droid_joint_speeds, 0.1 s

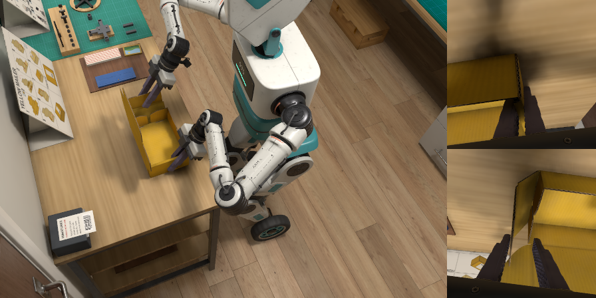R joints 85 48 -84 133 55 -85 80, 465 -138 127, 57 9 -82, -10 99 4, 40. L joints 72 33 -95 131 32 -98 103, 432 108 30, 60 6 -80, -10 99 0, 9. Torso joints 313. Base. Camera 552 903 1424, -20 -49 -85, -95 31 5

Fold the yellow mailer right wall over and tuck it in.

[0.32, 0.34, 0.05, 0.01, 0.42, 0.10, -0.29, 0.68, -0.03, 0.00, -0.03, -0.03, -0.05, 0.04, 0.00, 1.00, 0.016, 0.000, 0.000, 0.00]
